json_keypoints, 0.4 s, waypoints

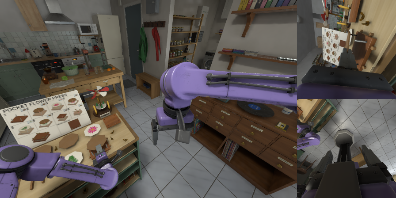R 340 -114 1227, 0 0 -100, 0 -100 0, 94. L 521 239 939, 87 48 -16, -14 -7 -99, 3. Camera 137 -12 1538, 81 -11 -57, -14 -99 0
{"right": {"points": [339.6, -114.1, 1346.9, 339.7, -57.0, 1226.9, 339.8, -171.0, 1226.9]}, "left": {"points": [416.9, 182.3, 957.8, 519.1, 238.6, 927.8, 522.3, 240.2, 950.4]}}

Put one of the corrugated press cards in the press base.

{"right": {"points": [339.6, -114.2, 1346.9, 339.7, -57.1, 1226.9, 339.6, -171.1, 1226.8]}, "left": {"points": [417.0, 182.5, 924.5, 519.6, 238.8, 895.7, 522.3, 240.3, 915.5]}}
